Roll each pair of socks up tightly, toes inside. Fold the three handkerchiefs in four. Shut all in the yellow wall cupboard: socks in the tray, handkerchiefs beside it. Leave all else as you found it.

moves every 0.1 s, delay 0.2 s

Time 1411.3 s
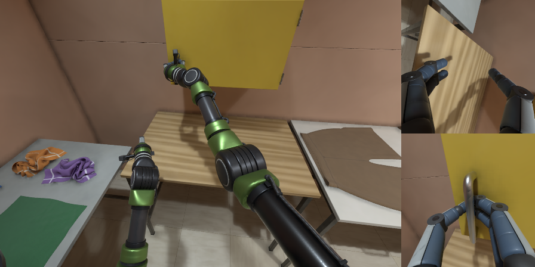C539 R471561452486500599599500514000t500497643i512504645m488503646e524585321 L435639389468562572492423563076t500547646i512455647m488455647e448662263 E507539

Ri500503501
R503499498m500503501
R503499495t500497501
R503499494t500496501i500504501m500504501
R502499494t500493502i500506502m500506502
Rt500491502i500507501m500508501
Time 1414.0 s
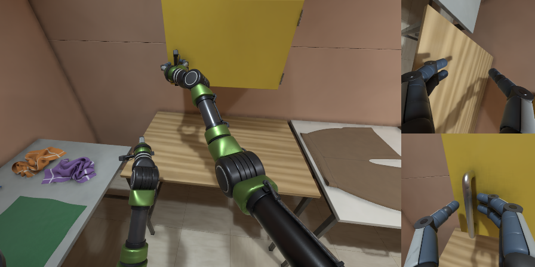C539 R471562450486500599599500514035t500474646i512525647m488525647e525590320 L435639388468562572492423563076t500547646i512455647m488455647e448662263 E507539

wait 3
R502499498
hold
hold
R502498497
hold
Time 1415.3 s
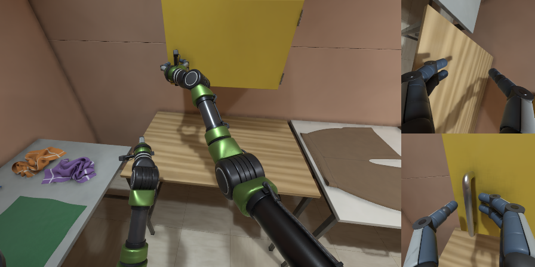C539 R471561449486500599599500514038t500472646i512527647m488527647e525591319 L435639388468562572492423563076t500547646i512455647m488455647e448662263 E507539

R503499483
R503499483
R503499483t500498500i500502500m500502500
R502499482
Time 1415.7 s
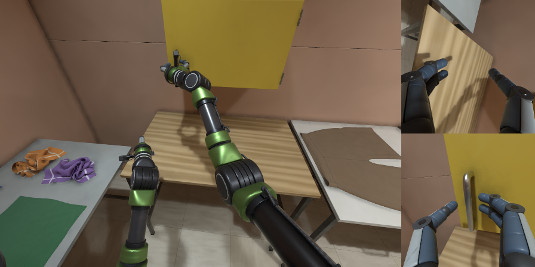C539 R472561445486500599599500514038t500472646i512527647m488527647e525597318 L435639388468562572492423563076t500547646i512455647m488455647e448662263 E507539

R502498481t500497500i500503500m500503500
R502499479
R503499478t500497500i500503500m500503500
R504499477t500497500i500503500m500503500
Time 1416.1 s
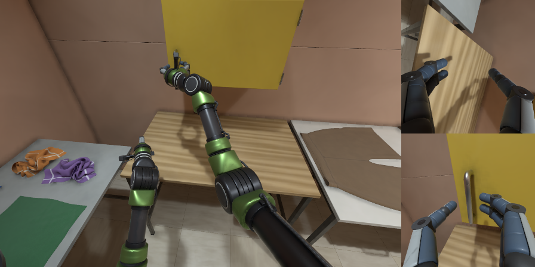C539 R473561440486500599599500514042t500470646i512529647m488529647e525603316 L435639388468562572492423563076t500547646i512455647m488455647e448662263 E507539

R505499476t500497500i500503500m500503500
R506498476499500500500t500496500i500504500m500504500
R507500476498500500500
R508500476497499499500t500496500i500505500m500505500
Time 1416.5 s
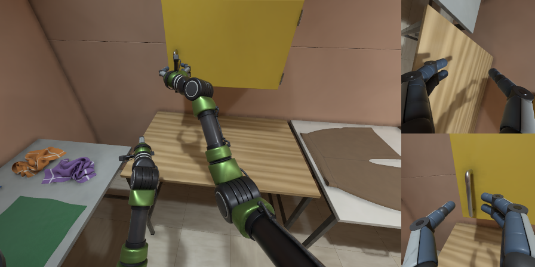C539 R473561433486500599599500514048t500467646i512532647m488532647e525609313 L435639388468562572492423563076t500547646i512455647m488455647e448662263 E507539

R510503475496499499500
R512505475495498499500t500495500i500505500m500505500
R514508474494498499500
R515511474494498499500t500495500i500505500m500505500
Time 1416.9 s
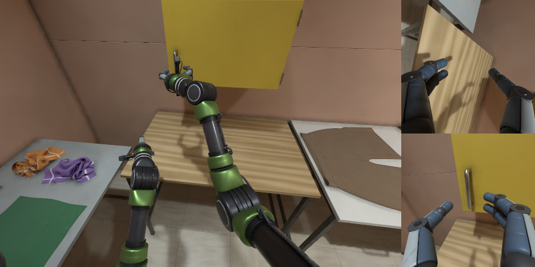C539 R476562425485503599599500515057t500463646i512537647m488536647e526615310 L435639388468562572492423563076t500547646i512455647m488455647e448662263 E507539

R516513474493498499500
R517516475493498499500t500495500i500505500m500505500
R519517476494498499500i500504500
R520520476494498499500t500495500i500505500m500505500
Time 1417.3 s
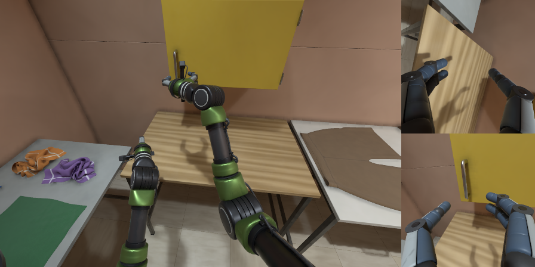C539 R480566417483510598599500517067t500458646i512541647m488541647e528620307 L435639388468562572492423563076t500547646i512455647m488455647e448662263 E507539

R521521477494498499500i500504500m500504500
R521522477494498499500t500496500i500505500m500505500
R522523478494498499500t500496500i500504500m500505500
R523524479495498499500t500496500i500504500
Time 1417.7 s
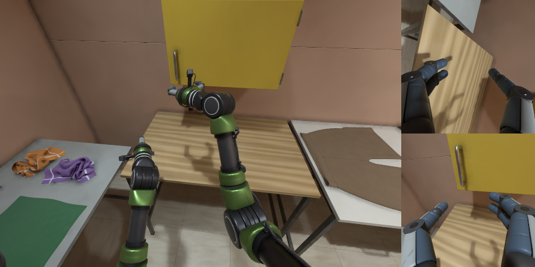C539 R486572409481517597598500519077t500453646i512546647m488546647e532627304 L435639388468562572492423563076t500547646i512455647m488455647e448662263 E507539

R522523481495498499500t500495500i500504500m500504500
R522523482495499499500
R520521484495499499500
R514514489
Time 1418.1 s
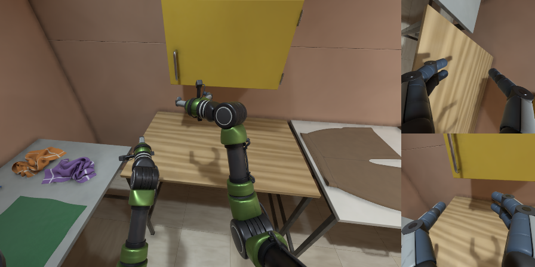C539 R493580402479523595598500522086t500448646i512551647m488551647e537633300 L435639388468562572492423563076t500547646i512455647m488455647e448662263 E507539

R508507494
hold
hold
hold
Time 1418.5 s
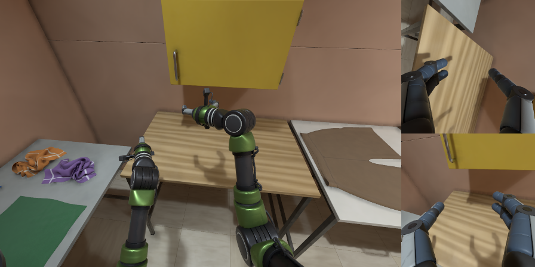C539 R498586399478527594597500522090t500446646i512552647m488552647e540637297 L435639389468562572492423563076t500547646i512455647m488455647e448662263 E507539

hold
hold
R500500499
hold
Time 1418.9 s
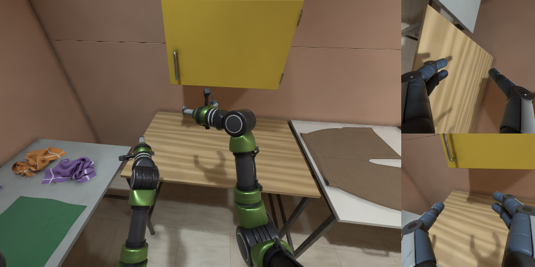C539 R498586398478528594597500522090t500446646i512552647m488552647e541637297 L435639388468562572492423563076t500547646i512455647m488455647e448662263 E507539

hold
R500499499
R500499499
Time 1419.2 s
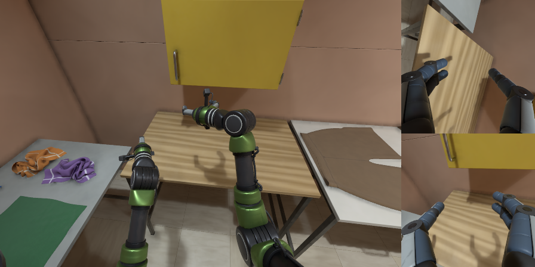C539 R498586399478528594597500522090t500446646i512552647m488552647e540637297 L435639389468562572492423563076t500547646i512455647m488455647e448662263 E507539

done
